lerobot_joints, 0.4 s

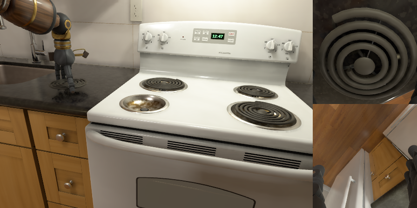R joints 53 0 62 0 -114 -90, 699 -236 200, 0 0 -100, 0 100 0, 126, tips 0 -75 145, 23 74 147, 0 74 147, -23 74 147. L joints -3 67 50 72 -72 52, 331 800 30, 0 4 -100, 0 -100 -4, 126, tips 0 90 136, 23 -87 139, 0 -87 139, -23 -87 139. Torso joints 915. Camera 195 -93 294, 50 78 -38, 85 -53 3
{"right_j1.pos": 52.7, "right_j2.pos": 0.0, "right_j3.pos": 61.6, "right_j4.pos": -0.1, "right_j5.pos": -114.3, "right_j6.pos": -90.0, "right_grip.pos": 100, "right_thumb_x.pos": 0.0, "right_thumb_y.pos": -75.3, "right_thumb_z.pos": 145.1, "right_index_x.pos": 23.0, "right_index_y.pos": 73.6, "right_index_z.pos": 146.7, "right_middle_x.pos": 0.0, "right_middle_y.pos": 73.6, "right_middle_z.pos": 146.7, "right_ring_x.pos": -23.0, "right_ring_y.pos": 73.6, "right_ring_z.pos": 146.7, "left_j1.pos": -2.8, "left_j2.pos": 66.8, "left_j3.pos": 49.9, "left_j4.pos": 71.7, "left_j5.pos": -71.7, "left_j6.pos": 52.1, "left_grip.pos": 100, "left_thumb_x.pos": 0.0, "left_thumb_y.pos": 90.0, "left_thumb_z.pos": 136.2, "left_index_x.pos": 23.0, "left_index_y.pos": -87.0, "left_index_z.pos": 138.7, "left_middle_x.pos": 0.0, "left_middle_y.pos": -87.1, "left_middle_z.pos": 138.6, "left_ring_x.pos": -23.0, "left_ring_y.pos": -87.0, "left_ring_z.pos": 138.7, "t1.pos": 915.5}

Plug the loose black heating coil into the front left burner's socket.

{"right_j1.pos": 52.7, "right_j2.pos": -0.1, "right_j3.pos": 61.6, "right_j4.pos": -0.1, "right_j5.pos": -114.3, "right_j6.pos": -90.0, "right_grip.pos": 100, "right_thumb_x.pos": 0.0, "right_thumb_y.pos": -75.3, "right_thumb_z.pos": 145.1, "right_index_x.pos": 23.0, "right_index_y.pos": 73.6, "right_index_z.pos": 146.8, "right_middle_x.pos": 0.0, "right_middle_y.pos": 73.6, "right_middle_z.pos": 146.7, "right_ring_x.pos": -23.0, "right_ring_y.pos": 73.6, "right_ring_z.pos": 146.8, "left_j1.pos": -2.7, "left_j2.pos": 66.7, "left_j3.pos": 49.7, "left_j4.pos": 71.6, "left_j5.pos": -71.7, "left_j6.pos": 52.0, "left_grip.pos": 100, "left_thumb_x.pos": 0.0, "left_thumb_y.pos": 69.2, "left_thumb_z.pos": 145.6, "left_index_x.pos": 23.0, "left_index_y.pos": -74.8, "left_index_z.pos": 144.5, "left_middle_x.pos": 0.0, "left_middle_y.pos": -73.3, "left_middle_z.pos": 145.3, "left_ring_x.pos": -23.0, "left_ring_y.pos": -74.6, "left_ring_z.pos": 144.6, "t1.pos": 915.5}
